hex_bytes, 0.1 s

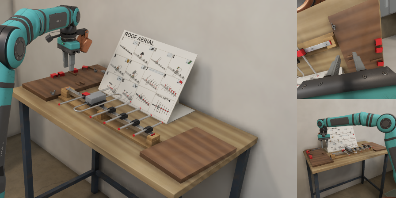R -304 610 1588, 0 100 0, -67 1 74, 38. Camera 731, 3 42 91, 100 -8 0

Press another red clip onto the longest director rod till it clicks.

7A394D80F814800834A75
